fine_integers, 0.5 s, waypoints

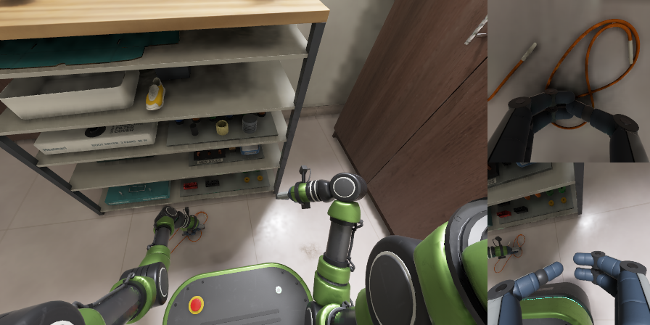R 408 -224 394, 36 8 -93, -8 -99 -11, 13, tips 0 -16 129, 12 15 131, -12 14 131. L 477 189 1, 0 0 -100, 6 -100 0, 0, tips 0 5 128, 12 -1 131, -12 1 130. Base. Camera 105 -11 1045, 59 -9 -80, -15 -99 0
40825,-22387,39370,-29893,1495,-5587,1324,0,-1596,12939,1152,1451,13054,-1152,1424,13087,47673,18892,108,31395,993,-10,0,0,505,12793,1152,-95,13054,-1151,58,12953,0,0,0

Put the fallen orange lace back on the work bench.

40816,-22400,39377,-29901,1493,-5591,1345,0,-1525,12916,1151,1474,13045,-1152,1381,13058,48190,18324,9126,31398,1002,-23,0,0,-605,12038,1152,858,12451,-1152,821,12423,-1,-6,-3
